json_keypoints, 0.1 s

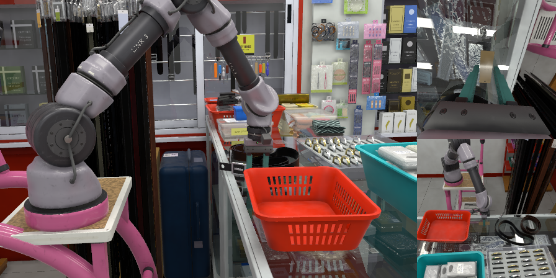R 700 190 13, -4 0 -100, -100 1 4, 34. Camera 496 -1013 419, 5 98 -22, 100 -6 -2
{"arm": {"points": [704.2, 190.3, 133.0, 726.5, 189.9, 12.0, 672.7, 190.2, 14.1]}}

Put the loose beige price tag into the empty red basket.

{"arm": {"points": [696.8, 189.9, 129.8, 718.6, 189.6, 8.7, 664.7, 189.9, 11.0]}}
